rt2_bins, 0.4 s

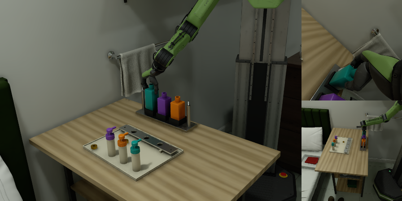R 312 -495 899, -19 4 -98, -43 -90 4, 44, tips 15 16 124, 24 75 126, 6 75 126, -10 43 56. Base. Camera 1759 19 1505, -86 -31 -40, -32 95 -5

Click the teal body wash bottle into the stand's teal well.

0 128 128 125 128 128 128 179 128 128 128 128 128 128 128 128 128 128 128 128 128 128 128
